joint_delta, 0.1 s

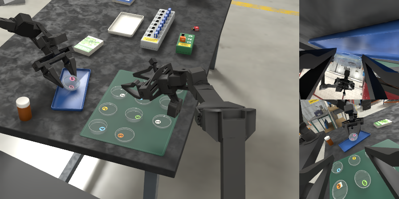R joints 32 38 74 77 53 81, 490 -10 143, -1 92 -40, 100 0 -4, 66. L joints 8 43 79 54 75 -118, 516 242 29, -20 -76 -62, 97 -24 -3, 54. Camera -355 -474 873, 70 33 -64, 46 -88 5

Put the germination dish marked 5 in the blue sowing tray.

R500500500500500500499 L500506501502496494499
